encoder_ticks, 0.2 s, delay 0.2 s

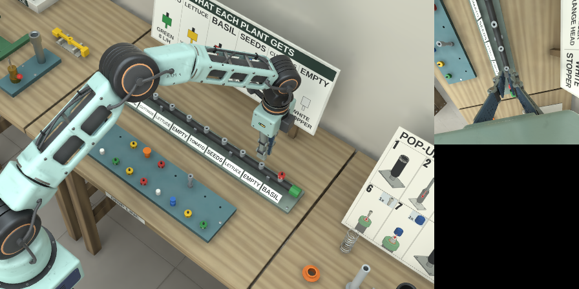R joints 4 56 -29 65 26 65 56, 625 -209 116, -1 0 -100, 100 1 -1, 11. Torso joints 416. Base. Camera -144 -575 1290, 49 33 -81, 62 -78 6
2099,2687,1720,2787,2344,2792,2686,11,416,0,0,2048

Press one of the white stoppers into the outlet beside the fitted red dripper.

2100,2706,1728,2800,2351,2760,2681,0,416,0,0,2048
